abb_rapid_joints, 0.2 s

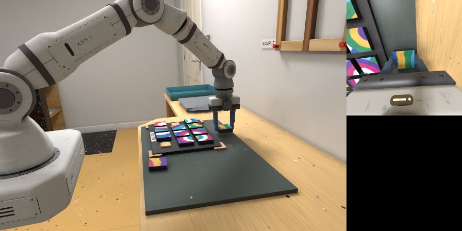R joints -20 57 72 0 51 118, 688 231 844, 1 0 -100, 99 -13 1, 53. Torso joints 509. Base. Camera 311 -566 1156, 21 94 -28, 97 -23 -6
MoveAbsJ [-20.3,56.5,71.9,-0.4,51.2,118.1], vmax, fine, tool0;
g_MoveTo 53.3;
Set_torso [509.1];
Set_base [0.0,0.0,0.0];

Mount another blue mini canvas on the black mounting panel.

MoveAbsJ [-20.4,51.3,77.8,-0.3,50.7,109.1], vmax, fine, tool0;
g_MoveTo 45.2;
